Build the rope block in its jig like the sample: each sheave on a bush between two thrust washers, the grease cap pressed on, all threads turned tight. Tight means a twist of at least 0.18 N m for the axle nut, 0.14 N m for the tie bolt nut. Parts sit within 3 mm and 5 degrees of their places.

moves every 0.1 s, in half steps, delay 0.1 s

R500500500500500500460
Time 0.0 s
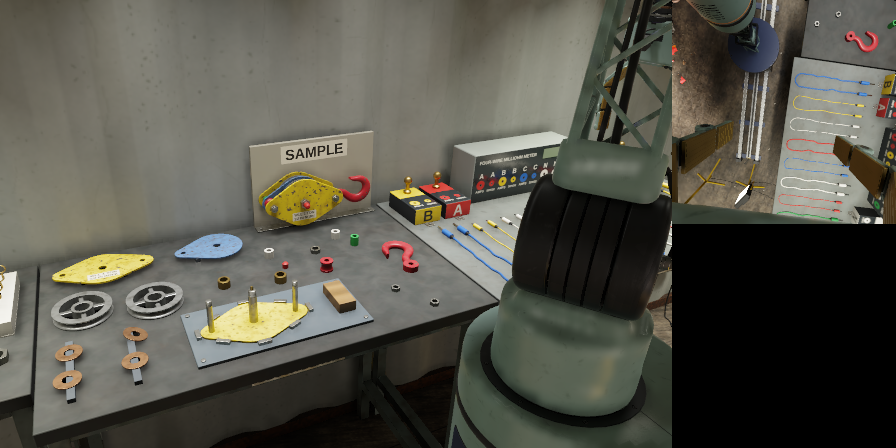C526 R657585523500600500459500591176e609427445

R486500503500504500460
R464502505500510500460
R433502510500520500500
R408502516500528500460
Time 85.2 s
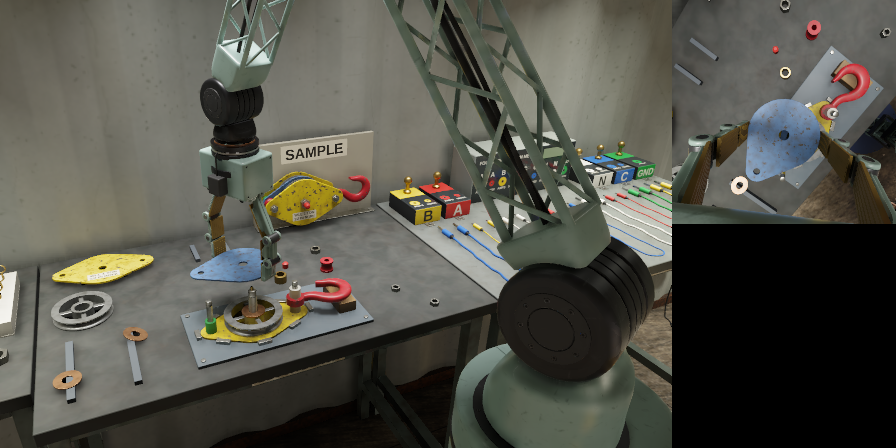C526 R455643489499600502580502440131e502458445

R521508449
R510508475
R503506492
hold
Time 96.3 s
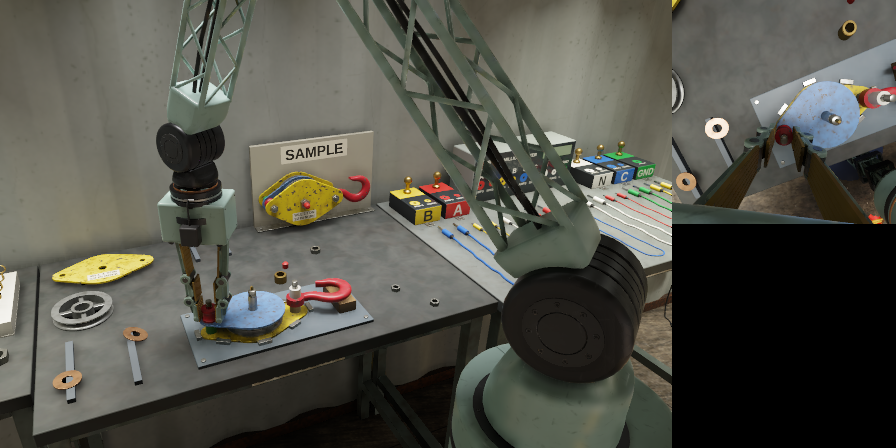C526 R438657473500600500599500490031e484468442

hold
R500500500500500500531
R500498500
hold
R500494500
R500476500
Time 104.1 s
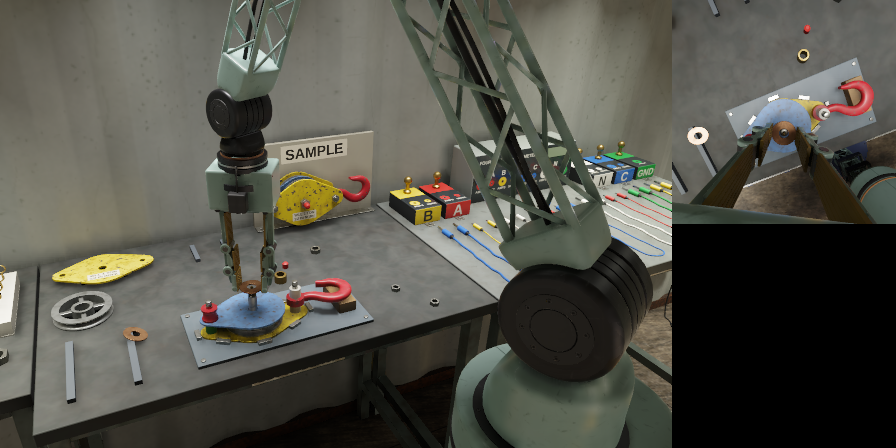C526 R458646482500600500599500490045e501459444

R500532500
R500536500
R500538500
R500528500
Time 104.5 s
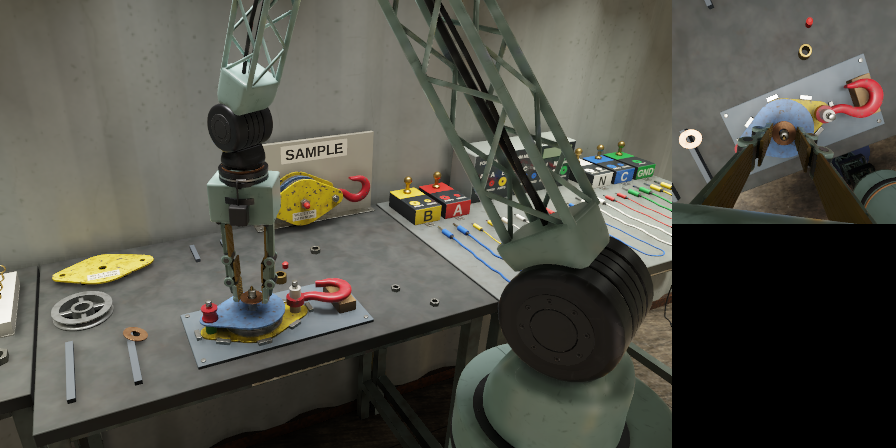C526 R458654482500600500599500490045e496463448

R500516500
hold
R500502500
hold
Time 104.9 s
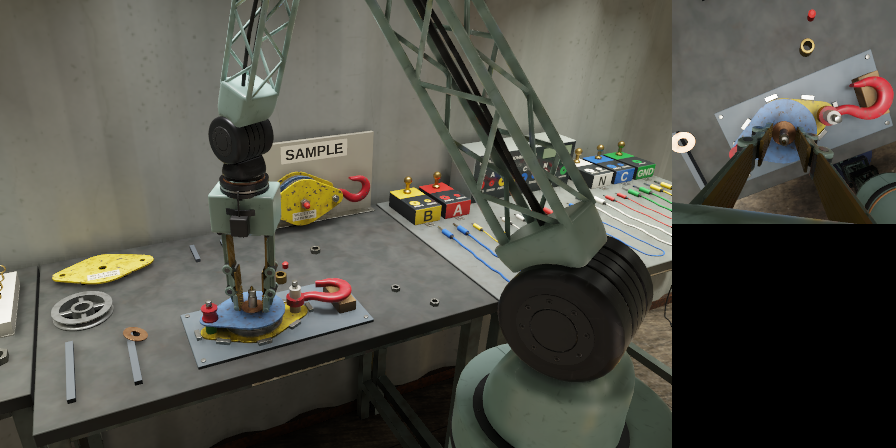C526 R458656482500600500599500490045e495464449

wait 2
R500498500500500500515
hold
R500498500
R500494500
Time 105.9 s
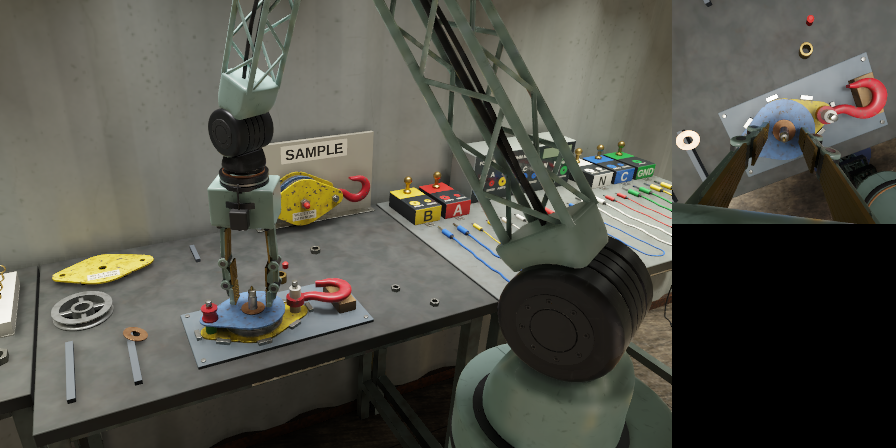C526 R458650482500600501599500490060e500459446

R515452561
R521474588
R525498606
R527510610
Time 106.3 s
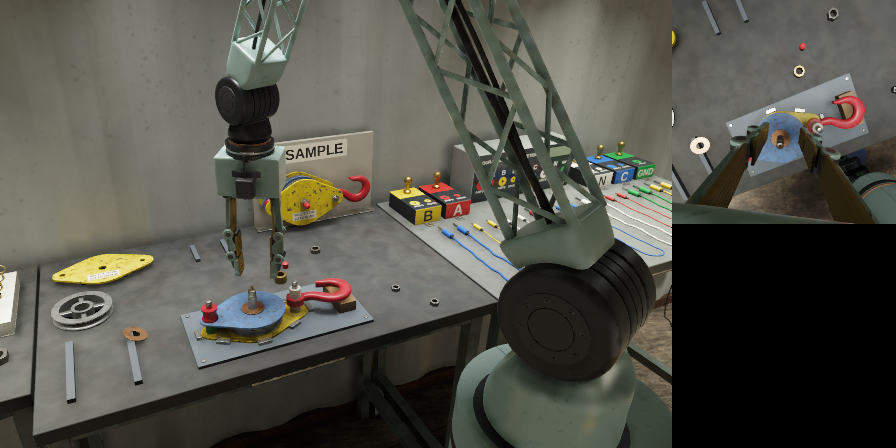C526 R461641496500600500599500490060e507459451

R527522610
R525534606
R521546588
R517554568
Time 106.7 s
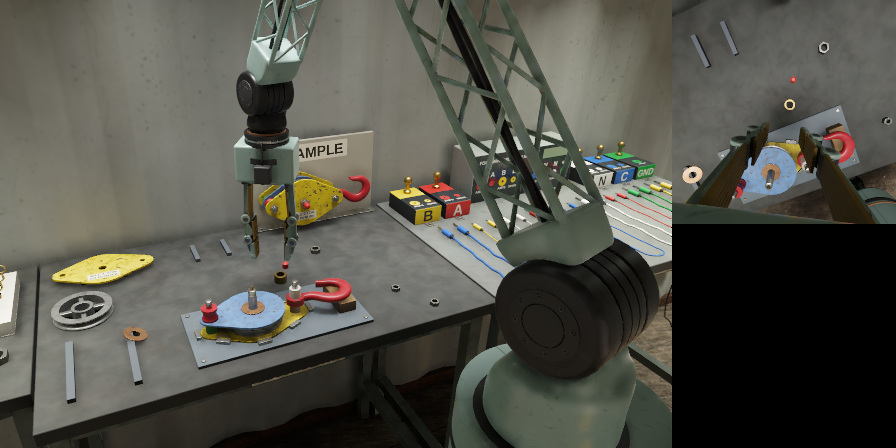C526 R466646518500600498599500490060e508467466

R511550541
R505538518
R501520504
hold
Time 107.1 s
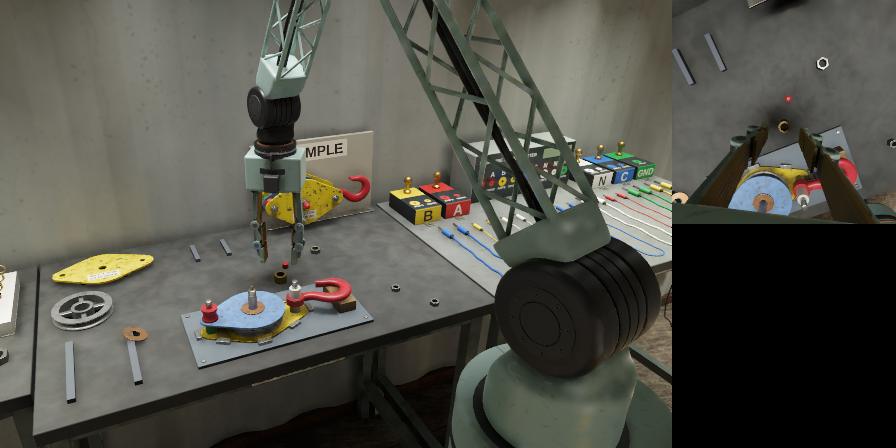C526 R468655525500600499599500490060e506472473

hold
hold
hold
hold
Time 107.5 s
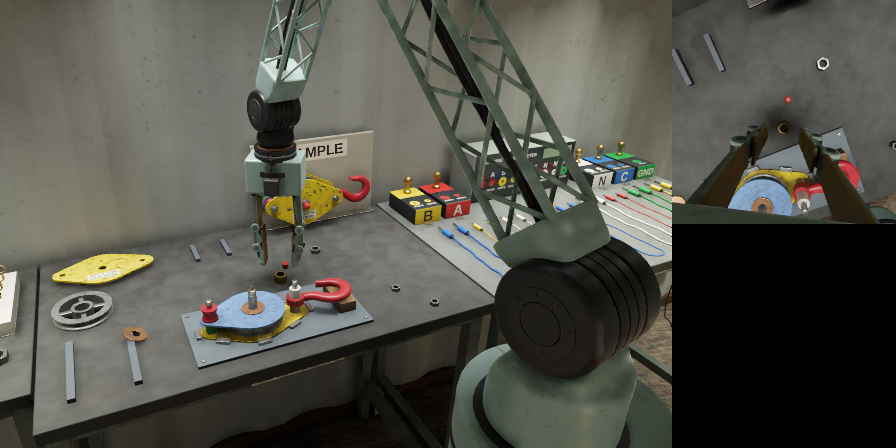C526 R468655525500600500599500490060e506472472

hold
R500518500500500500483
R500536500
R500548500
R502544499
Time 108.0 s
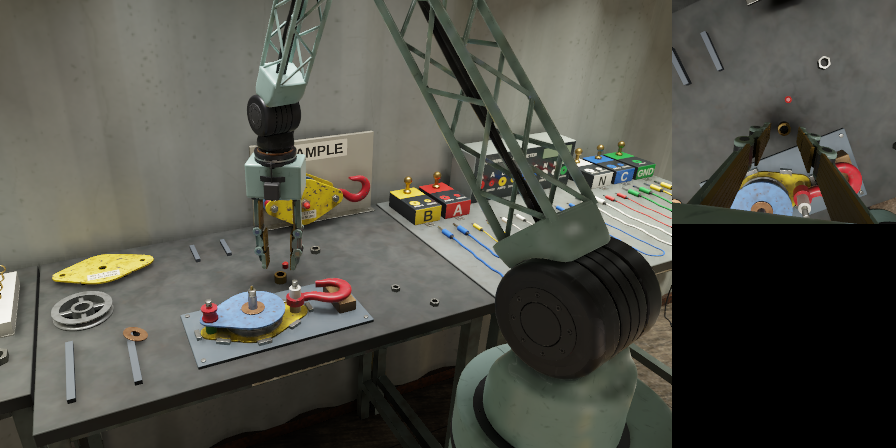C526 R468661525500600500599500490043e504476475

R500532500
R500524500
R500510500
hold
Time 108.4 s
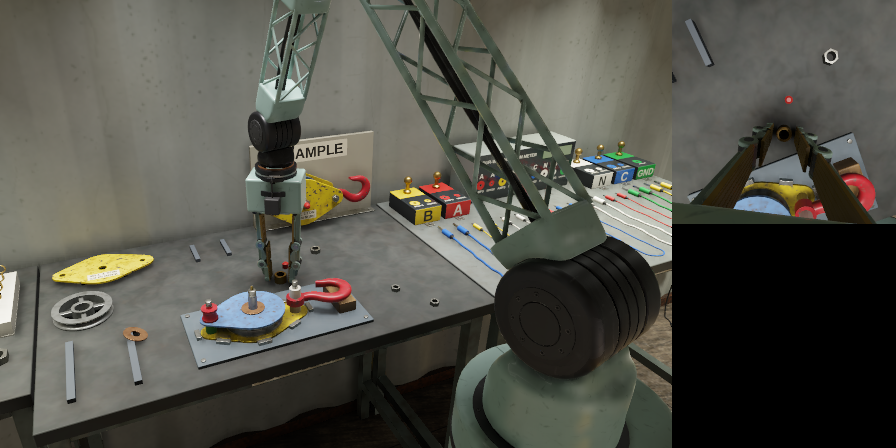C526 R468667525500600500599500490043e502479478

hold
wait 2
R500500500500500500472
hold
hold
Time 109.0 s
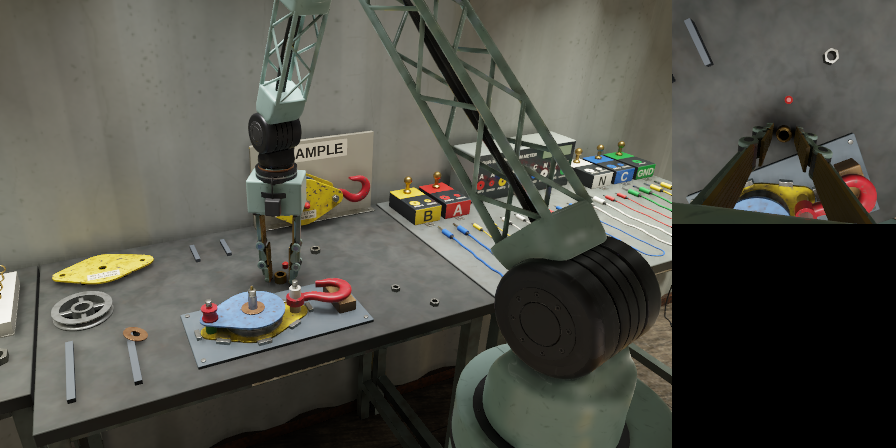C526 R468667525500600500599500490043e502479478

hold
hold
hold
R500488500
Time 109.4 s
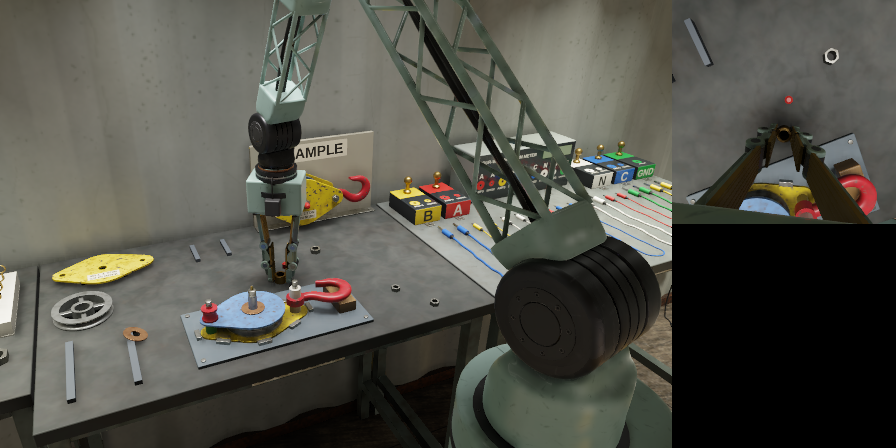C526 R468667525500600500599500490028e502479478

R500468500
R498438494
R497412486
R492402469
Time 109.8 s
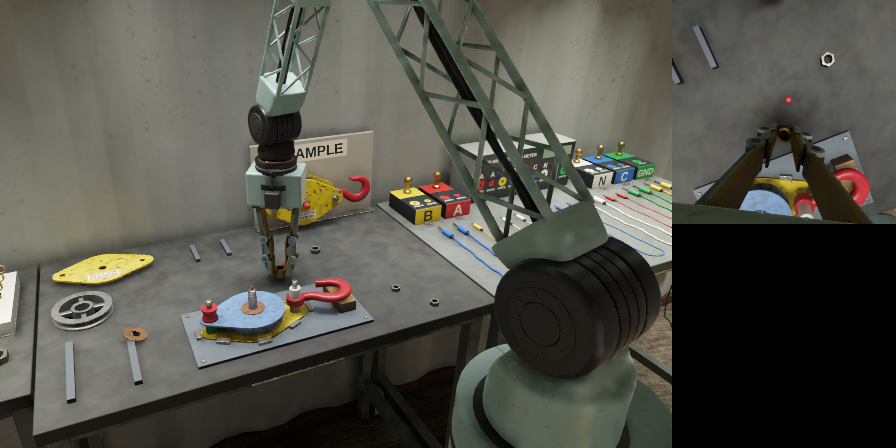C526 R468658524500600501599500490028e506471471

R489406449
R483428427
R480452407
R474476397
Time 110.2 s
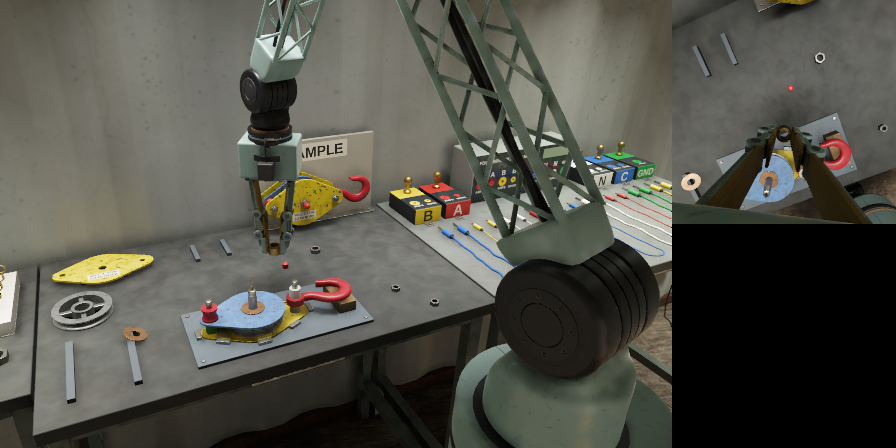C526 R466640513500600502599501490028e510459455

R474492392
R475500396
R478506402
R481508422
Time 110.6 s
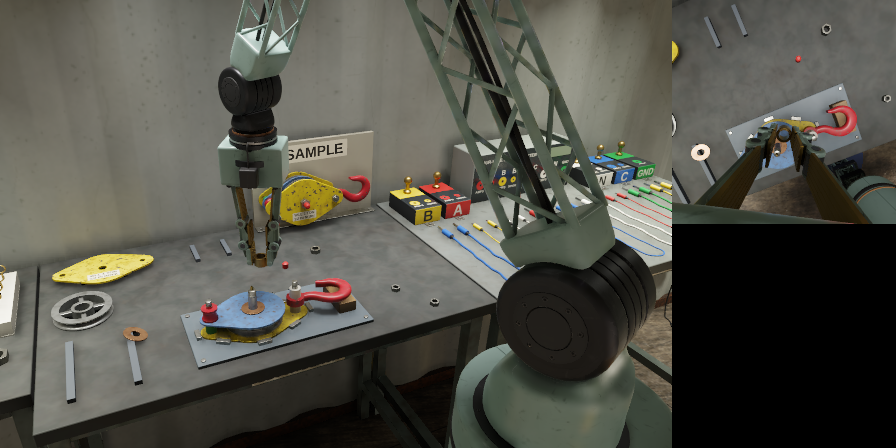C526 R460638491500600502599500490028e507455443

R489512449
R495512476
R497508493
R499502498
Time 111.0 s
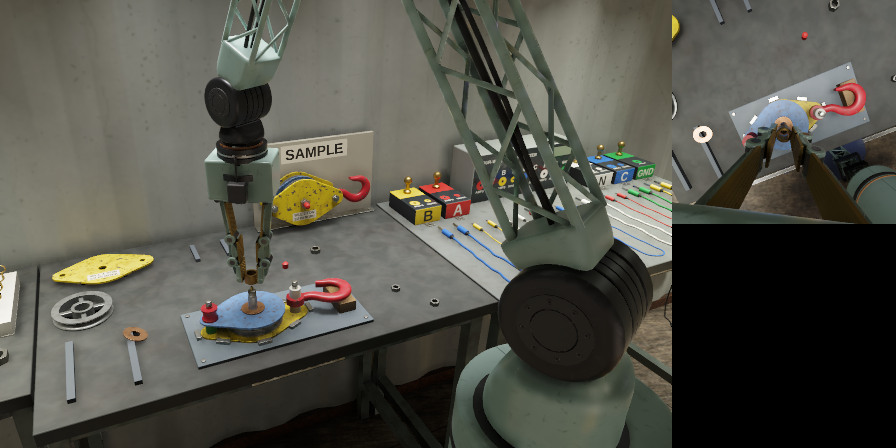C526 R458640482500600501599500490028e505455441

hold
hold
hold
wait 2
R500510500
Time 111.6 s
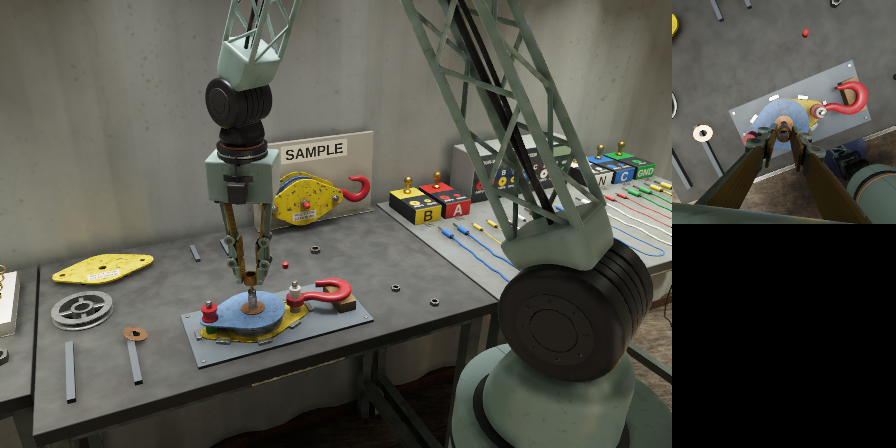C526 R458640482500600500599500490028e505455441

R500520500
R500526500
R500524500
R500530500
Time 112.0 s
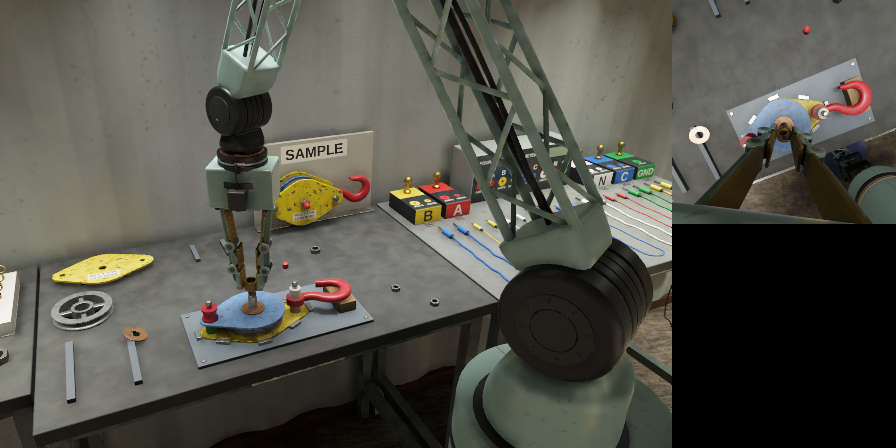C526 R458645482500600500599500490028e502458443

R500536500
R500538500
R500536500
R500530500
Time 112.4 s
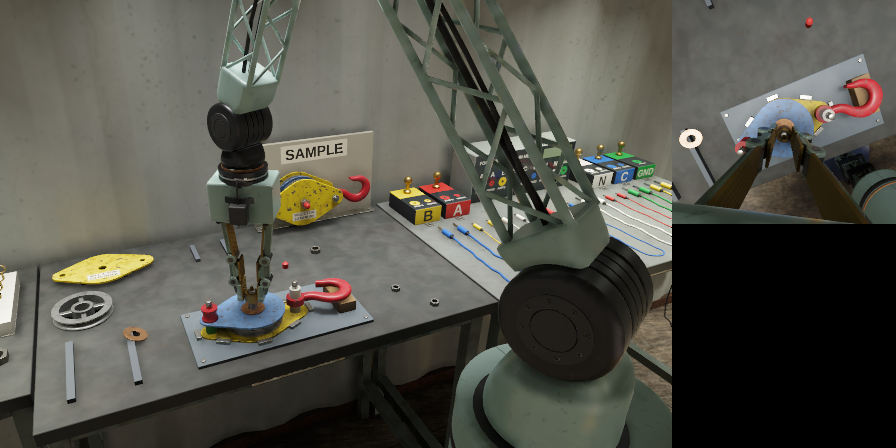C526 R458654482500600500599500490028e497462448

R500518500
R500506500
hold
hold
hold
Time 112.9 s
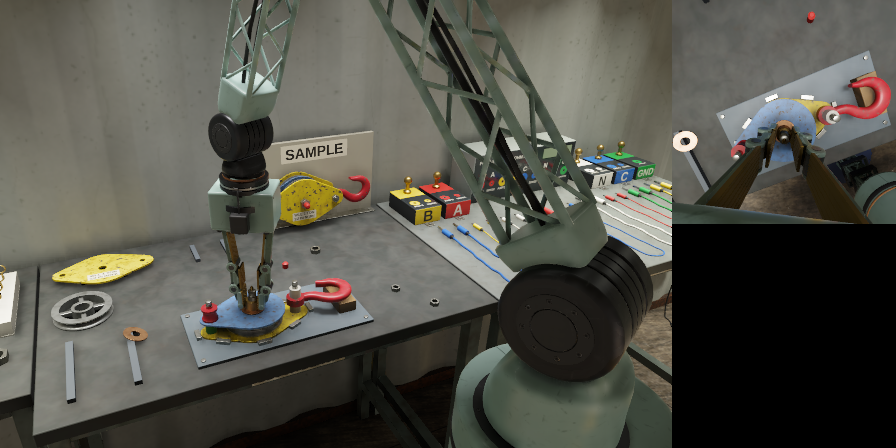C526 R458655482500600500599500490028e496463449

hold
R500500500500500500540
R500498500500500500540
R500498500500500500540
R500494500500500500540
R500478500500500500540
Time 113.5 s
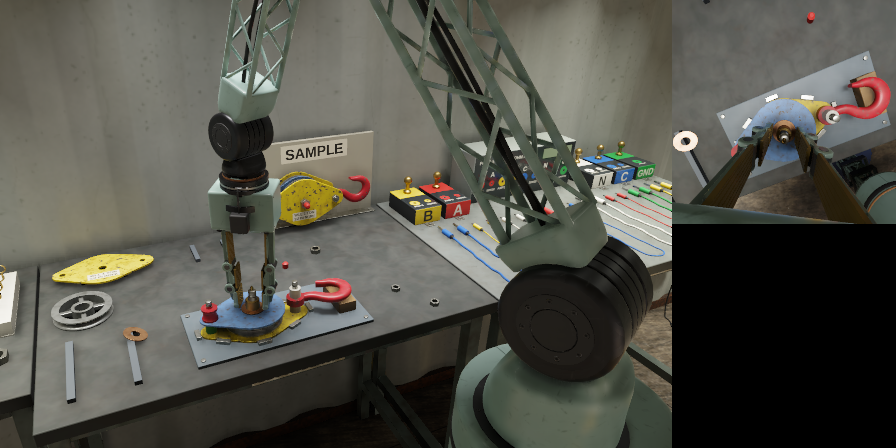C526 R458655482500600500599500490059e496463448

R500454500500500500540
R500430500500500500540
R494420500500500500539
R469436503
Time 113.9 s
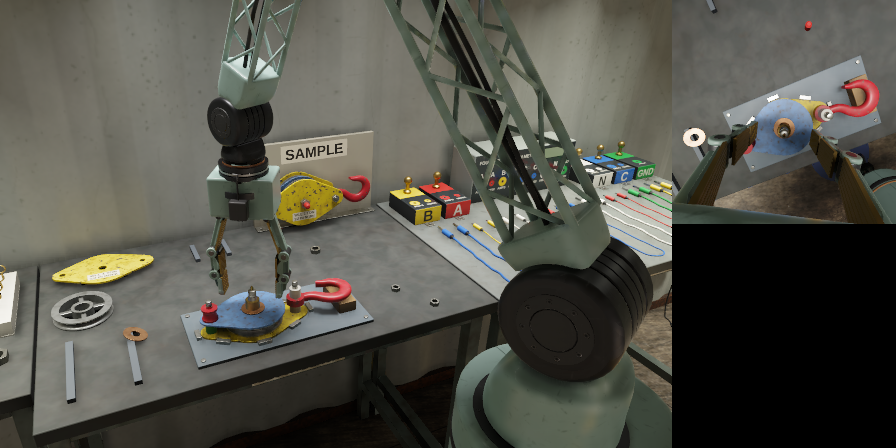C526 R458642482499600501599501490124e504456442

R440460506
R412486510
R397496511
R388502510
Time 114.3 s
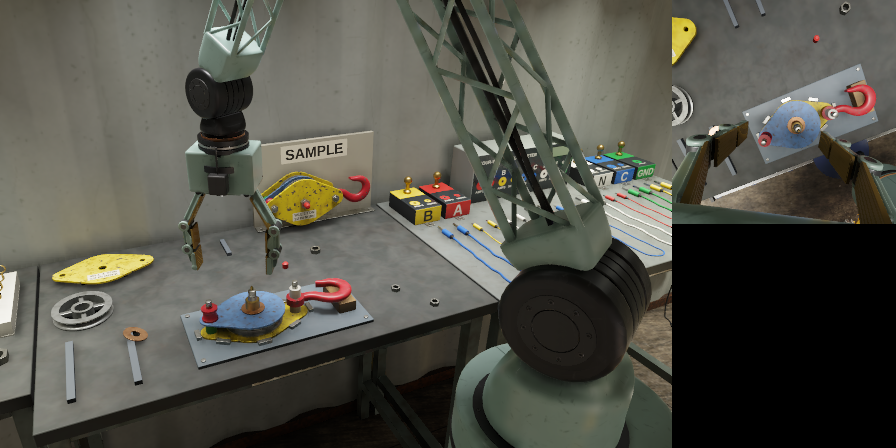C526 R442636483501600501599499490134e498458439

R387502511
R387500513
R387502513
R389504512
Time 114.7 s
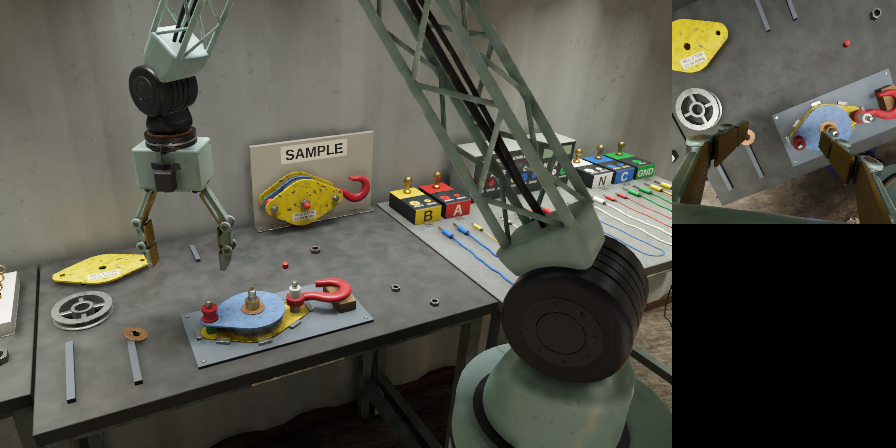C526 R422636485502600500599498490134e485466441

R388502510
R387502513
R387502513
R387504513
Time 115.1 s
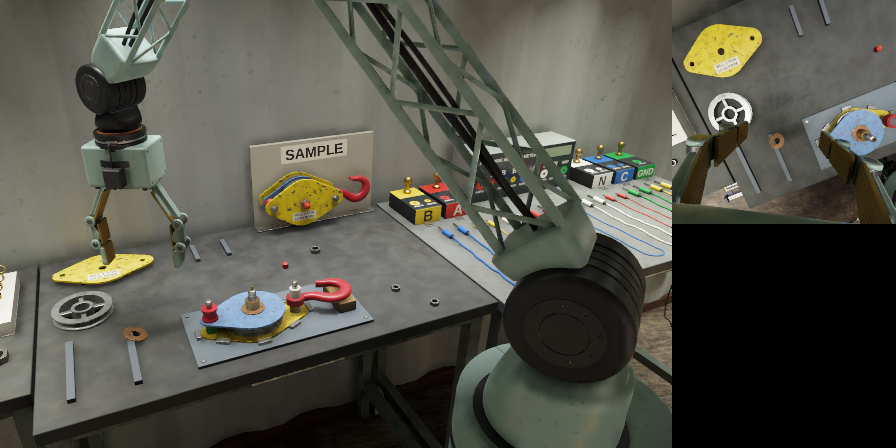C526 R399636488502600500599498490134e473476442

R389504512
R388506510
R395516512
R418542510
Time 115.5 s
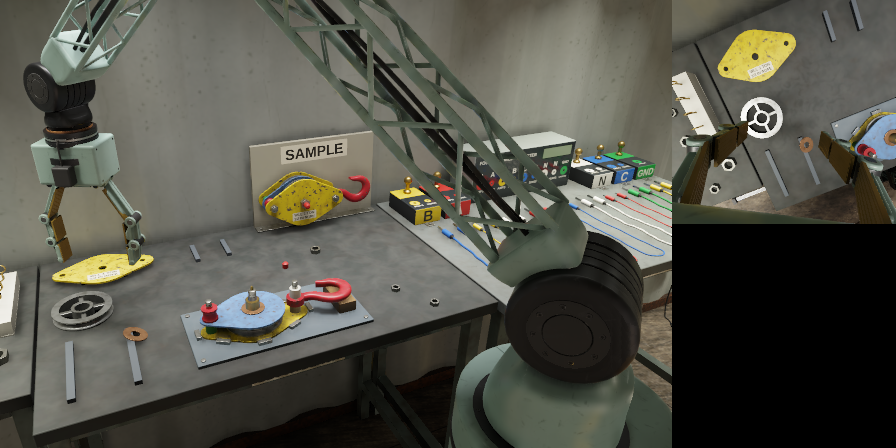C526 R376637490502600500599498490134e460489443

R445568506
R474586504
R490586502
R499568503
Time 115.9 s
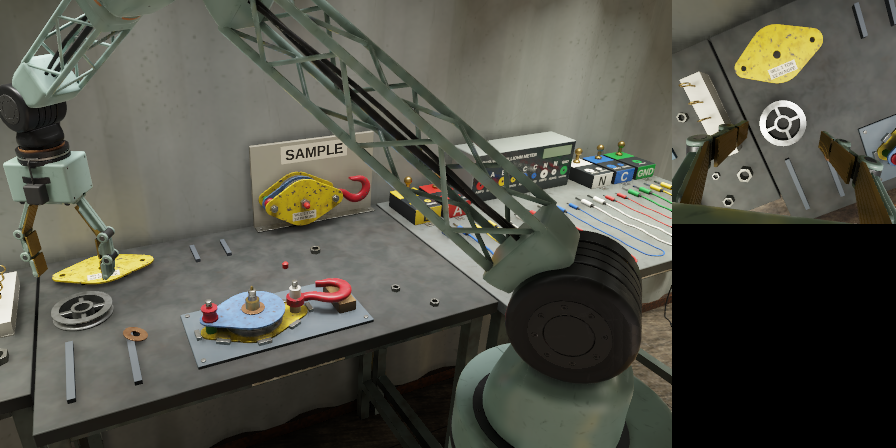C526 R366650491502600500599498490134e451501446

R503544501
R503518501
hold
hold
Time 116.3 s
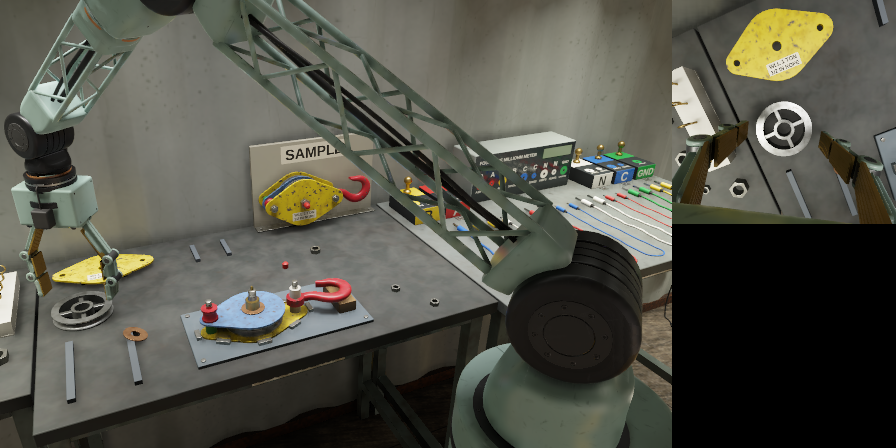C526 R366658491500600500599500490134e450503447

hold
hold
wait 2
R500518500
R500534500
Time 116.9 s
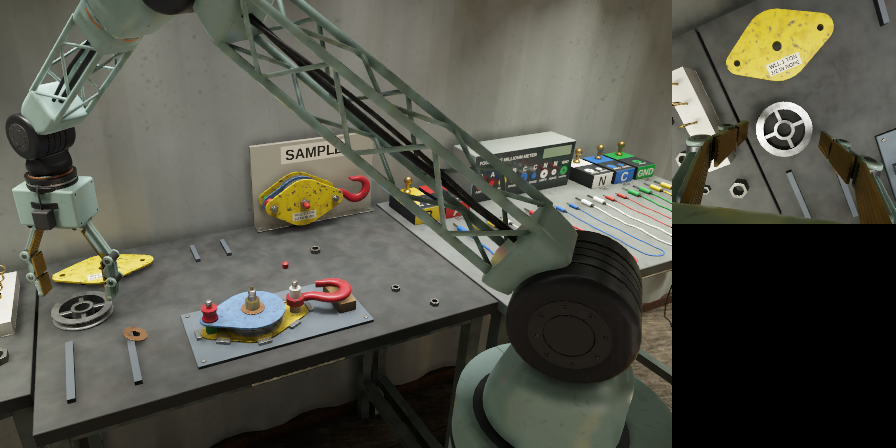C526 R366658491500600500599500490134e450504447

R500548500
R502544499
R502534499
R500522500
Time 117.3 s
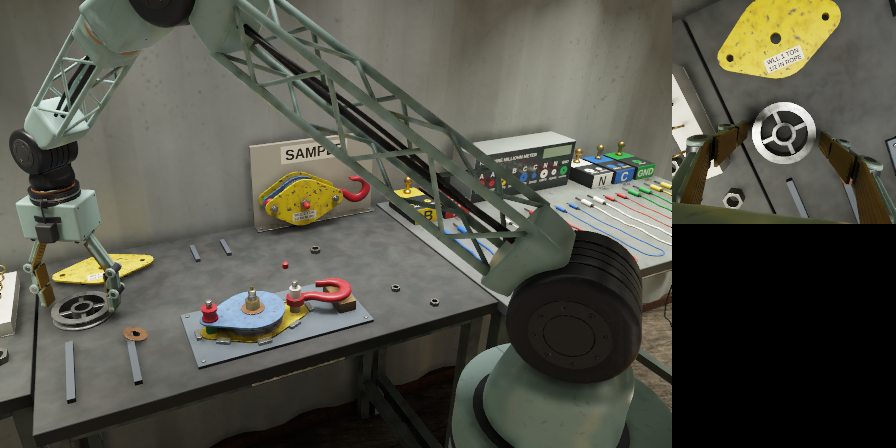C526 R366667491500600500599500490134e447509449

R500512500
hold
R500500500
hold
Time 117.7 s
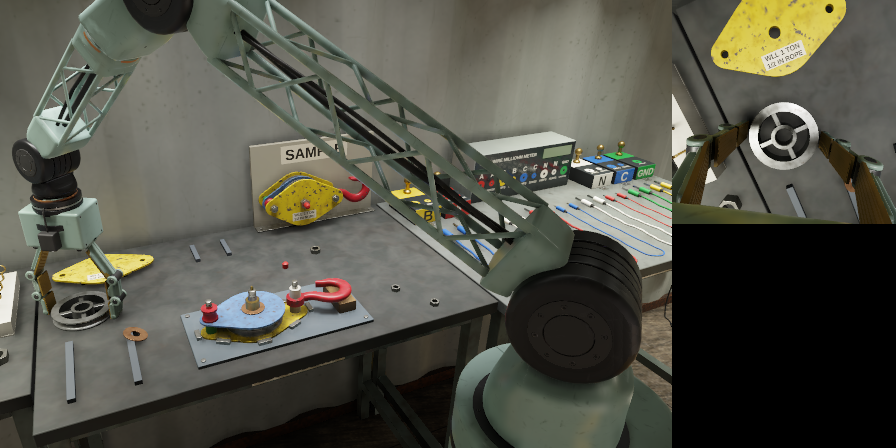C526 R366670491500600500599500490134e447509449

hold
hold
R500500500500500500472
hold
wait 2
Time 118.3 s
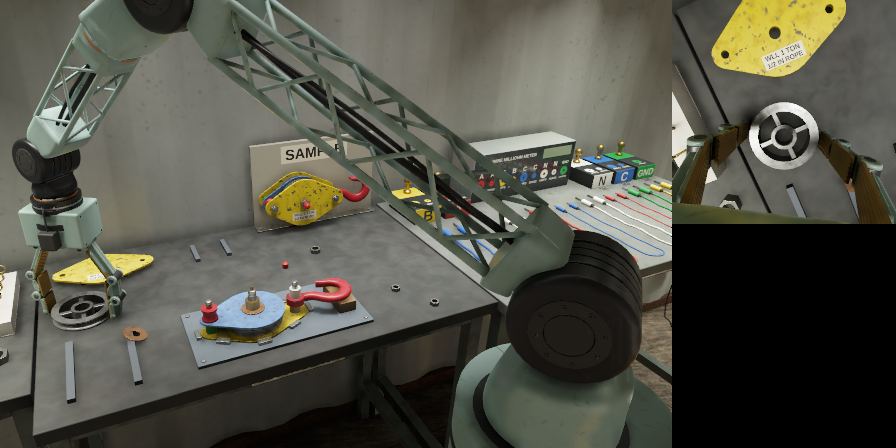C526 R366669491500600500599500490123e447509449

hold
hold
R500488500
R500464500
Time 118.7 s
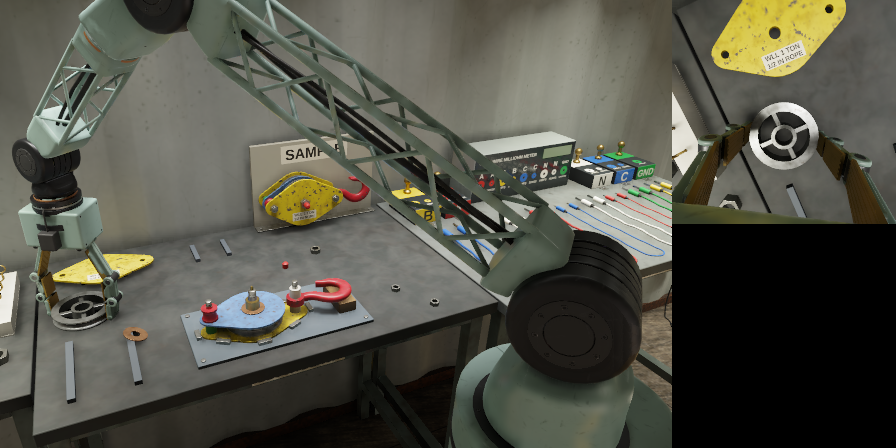C526 R366669491500600500599500490118e447509449

R510432498
R528404496
R547400495500492500500
R560416494497478499500
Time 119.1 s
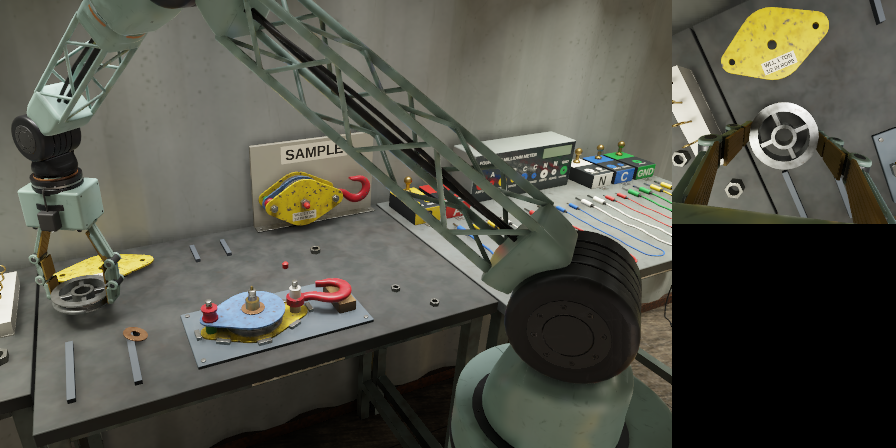C526 R371653490499600501600501492118e455496446

R571442495497468497500
R583458492499464496500
R596464489499462496500
R608468487499462496500
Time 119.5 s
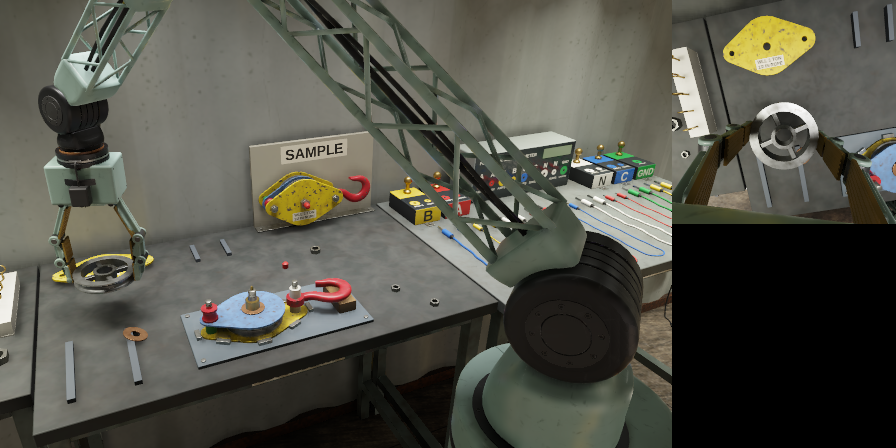C526 R388644489498600501599502517118e467482444

R613478487499464496500
R615486488499468496500
R618490489500468494500
R617494488500466494500
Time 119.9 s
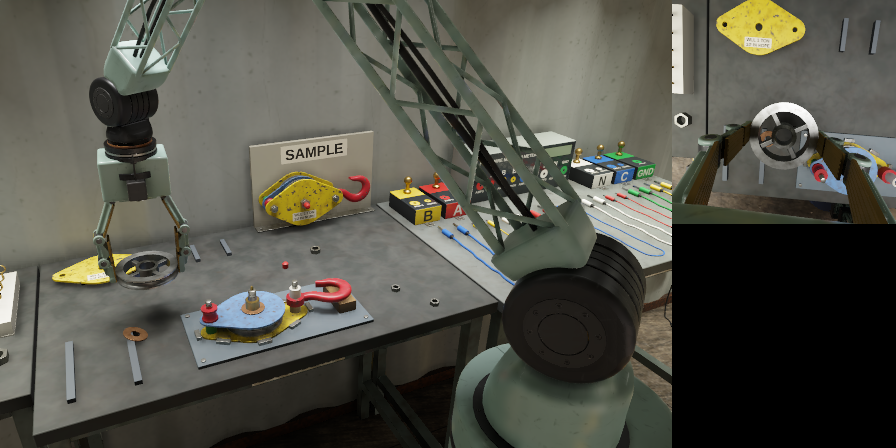C526 R415641486498600501590502544118e481470442

R615494486500464494500
R615496488498464494500
R615496488498464494500
R615496488499464496500
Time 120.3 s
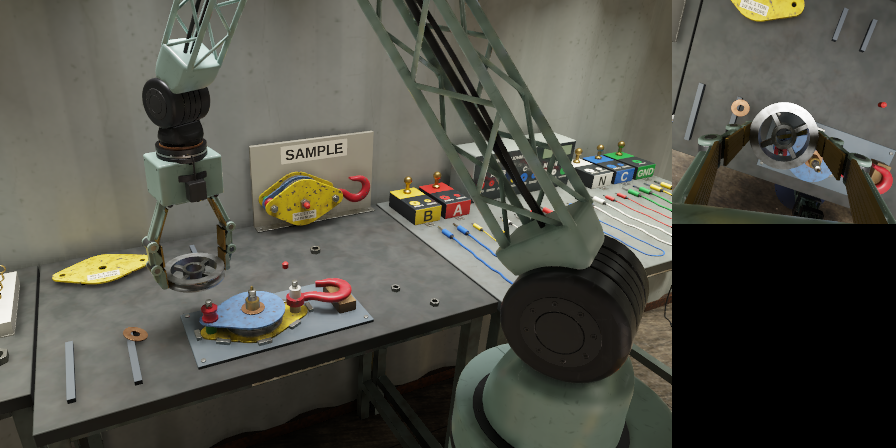C526 R438641484498600500575501566118e493462442

R611498488499468496500
R601500489498472494500
R576504492500476494500
R543506494500484494500
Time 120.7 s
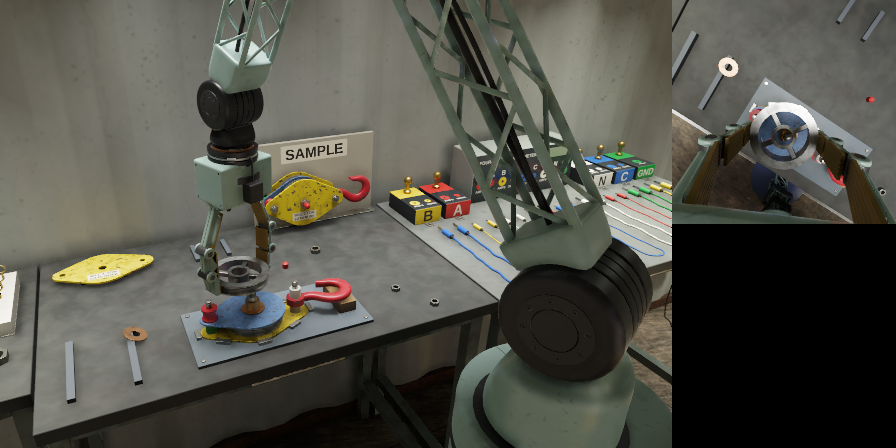C526 R457642482498600500560501580118e504456442

R516504498500492496500
hold
R500498500
hold
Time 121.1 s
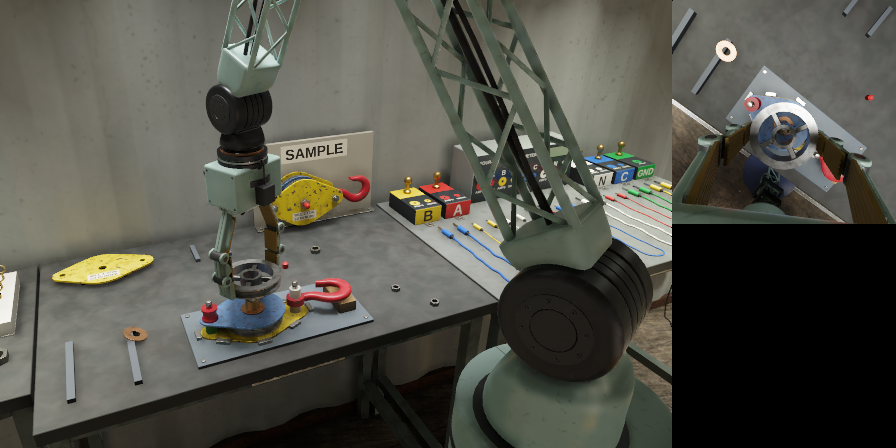C526 R458643482500600500559500581118e503457442

hold
hold
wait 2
R500504500
R500514500
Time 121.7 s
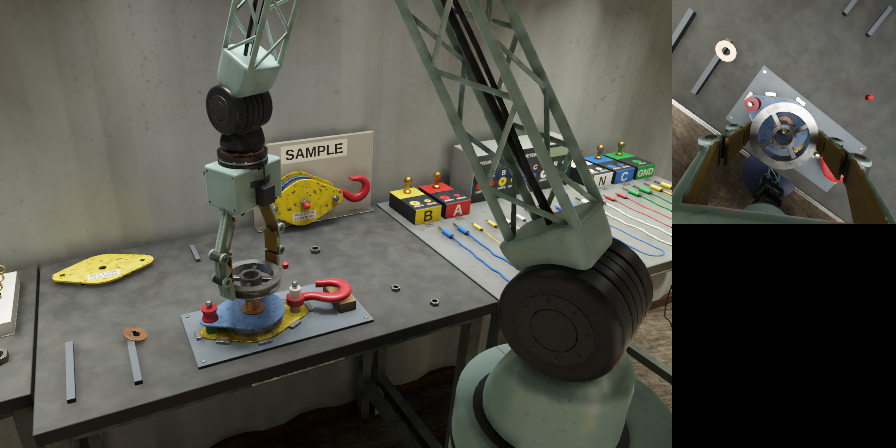C526 R458644482500600500559500581118e503457443

R500520500
R499520498
R499522498
R500524500
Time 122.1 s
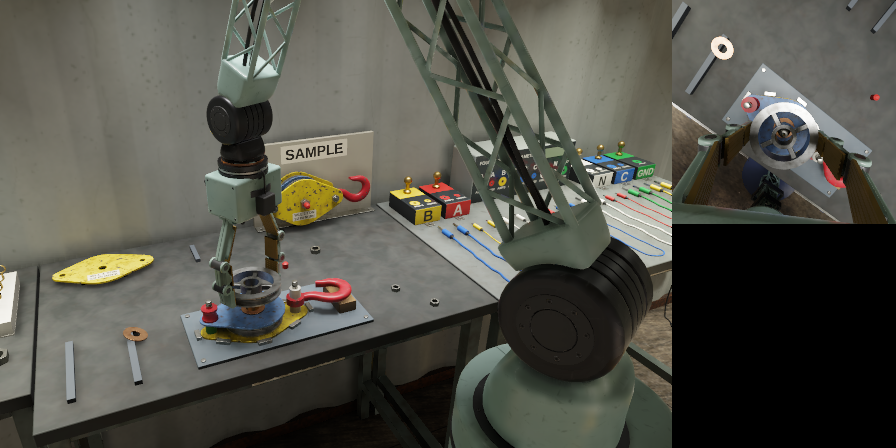C526 R458649482500600500559500581118e499460445

R501522502
R502518499
R500520500
R500522500
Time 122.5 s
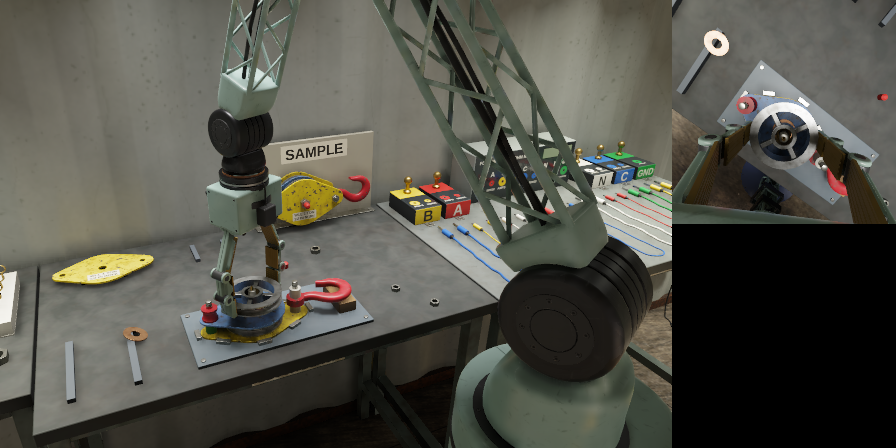C526 R458654482500600500559500581118e496463448

R500518500
R500510500
R500502500
hold
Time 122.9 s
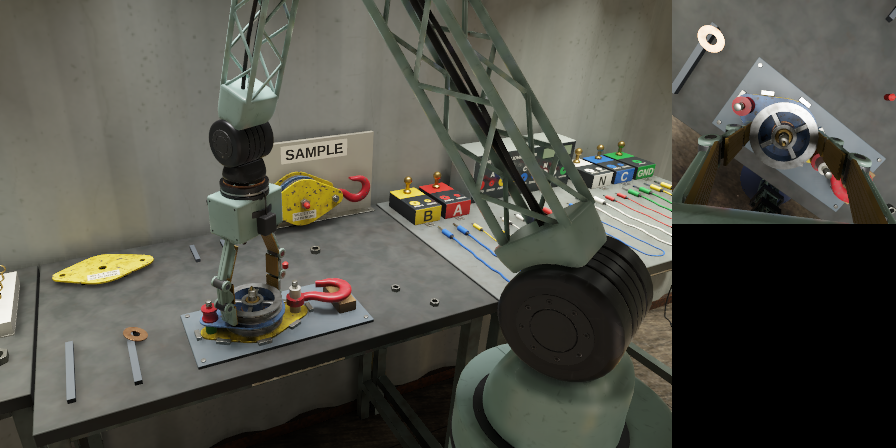C526 R458658482500600500559500581118e494465450

hold
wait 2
R500500500500500500514
hold
R500498500
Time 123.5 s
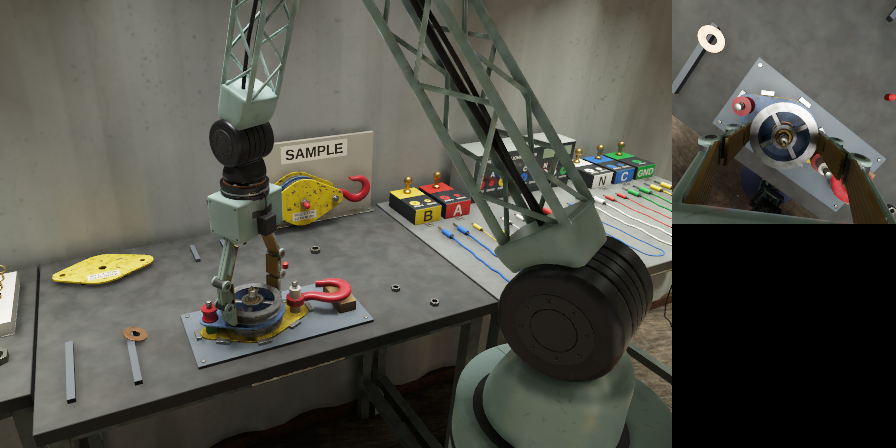C526 R458658482500600500559500581121e494465450

R500494500
R500476500
R497454499500498500500
R489438498499494503500
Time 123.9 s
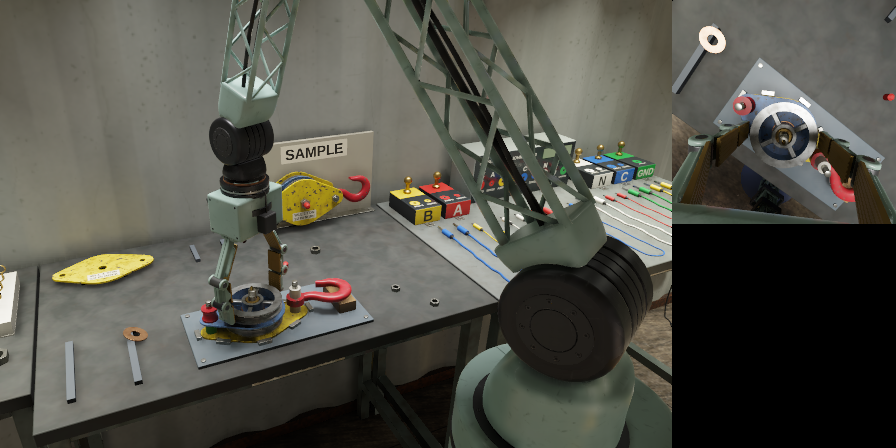C526 R458655482500600500559500581132e497462448

R473440497497488503500
R455458494497476508500
R441476490495462515500
R428490491494456519500
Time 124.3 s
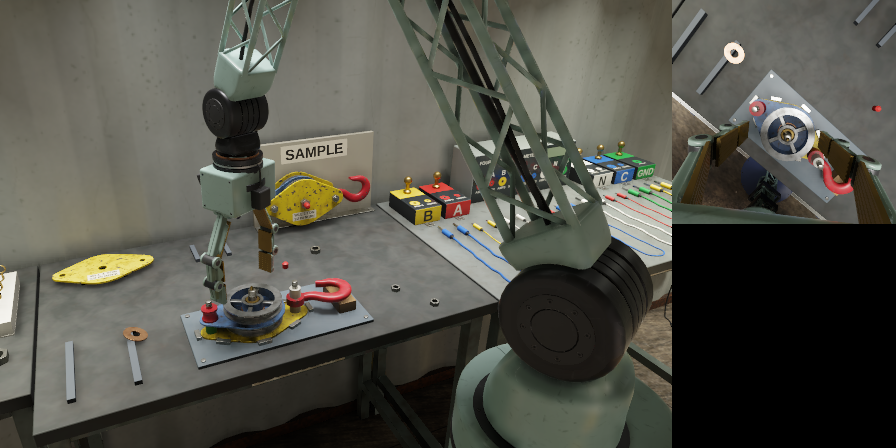C526 R451644480496600499548503588132e501458443

R413500490495454521500
R400510489496454523500
R397518488498454524500
R401522486499454526500
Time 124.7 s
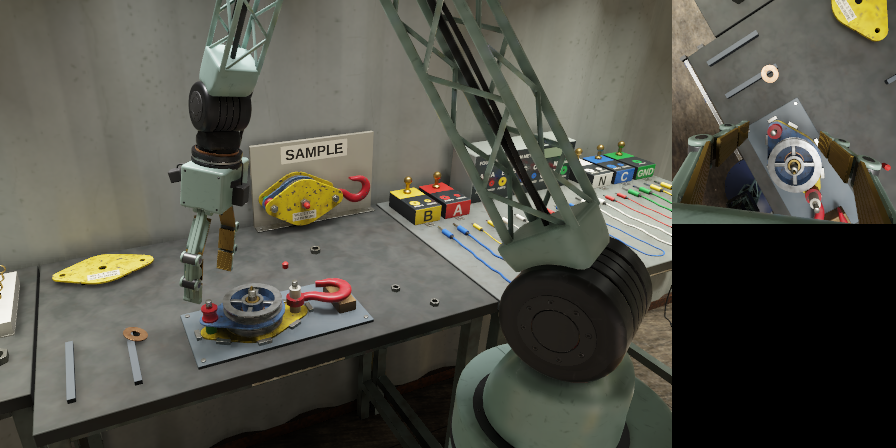C526 R433644478484598493515510598132e495462445

R413524486501458525500
R427528489501462525500
R434528491503464525500
R436540490502470521500
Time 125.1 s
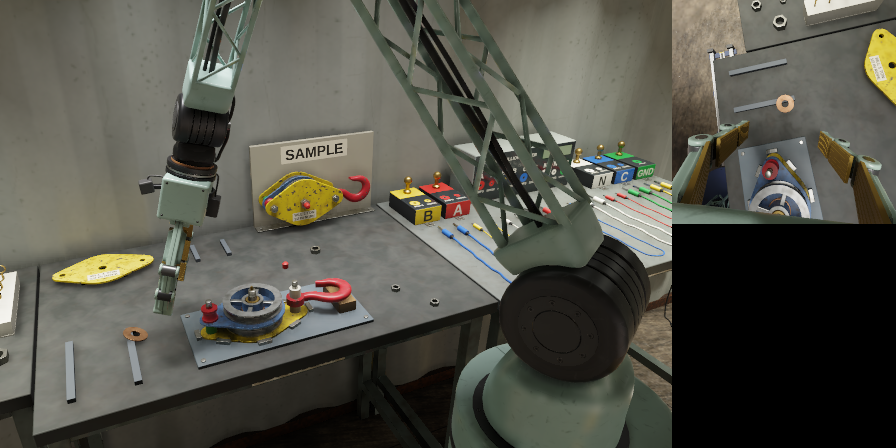C526 R416649475473595487484509598132e487469449

R437554487502480516500
R451554489500490511500
R471540492
R489522498
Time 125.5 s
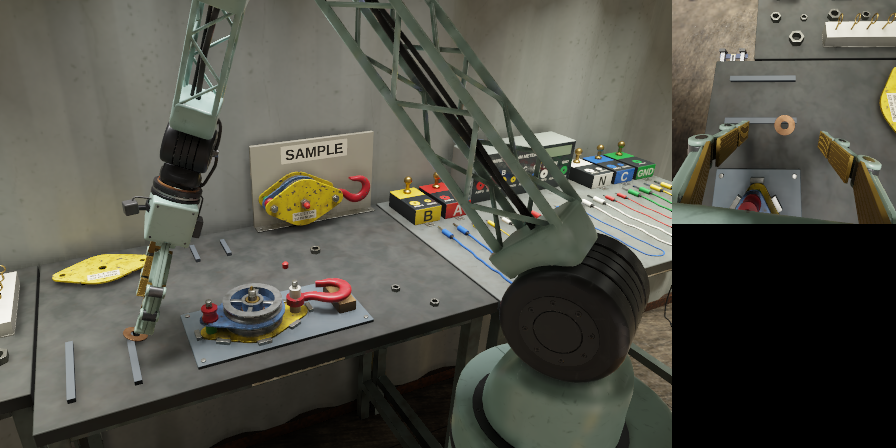C526 R404659473468593484470506595132e478477452

R497512499
hold
hold
hold
